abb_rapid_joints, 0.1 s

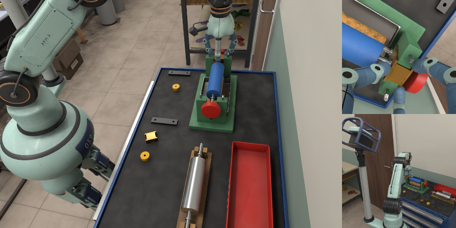R joints -18 43 59 -1 74 -62, 607 190 1081, 0 0 -100, 17 99 0, 36, tips 0 -21 146, 25 14 146, -24 14 147. Torso joints 318. Base. Camera 542 -523 1572, -13 67 -74, 99 6 -12
MoveAbsJ [-17.5,43.2,58.9,-1.3,73.9,-62.3], vmax, fine, tool0;
g_MoveTo 36.0;
Set_thumb [0.0,-21.3,146.4];
Set_index [24.6,14.3,146.2];
Set_middle [-24.2,14.4,146.6];
Set_torso [318.4];
Set_base [0.0,0.0,0.0];

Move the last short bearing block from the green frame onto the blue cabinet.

MoveAbsJ [-17.5,42.5,57.0,-1.3,76.4,-62.4], vmax, fine, tool0;
g_MoveTo 20.5;
Set_thumb [0.0,-13.2,143.2];
Set_index [13.0,7.5,141.6];
Set_middle [-12.4,8.2,142.5];
Set_base [0.0,-0.1,0.0];
